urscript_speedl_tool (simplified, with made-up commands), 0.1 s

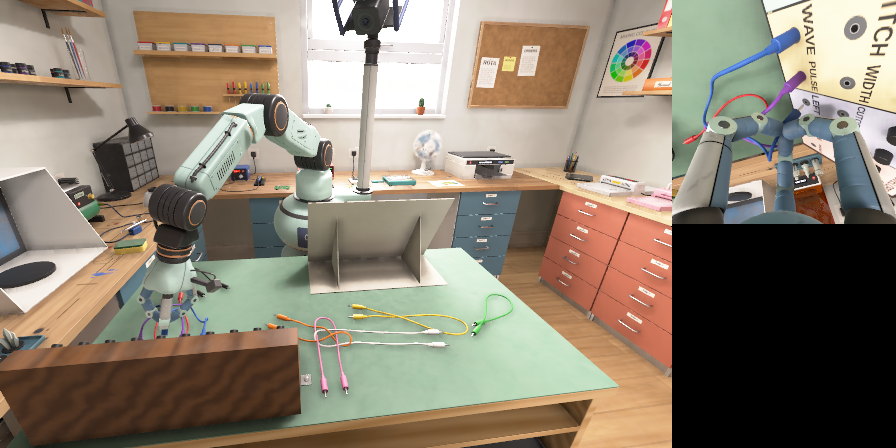R -347 424 502, -24 97 -10, -60 -23 -77, 2, tips 0 -9 133, 6 4 130, -8 7 133. Base. Camera 1339, 0 38 93, 100 -1 0

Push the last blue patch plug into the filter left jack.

speedl(in_tool([0.018, 0.020, 0.045, 0.00, 0.00, 0.00]), a=5)
rq_move(255)
set_thumb([0.000, 0.000, 0.000])
set_index([0.000, 0.000, 0.000])
set_middle([0.000, 0.000, 0.000])
set_base([0.000, 0.000, 0.00])
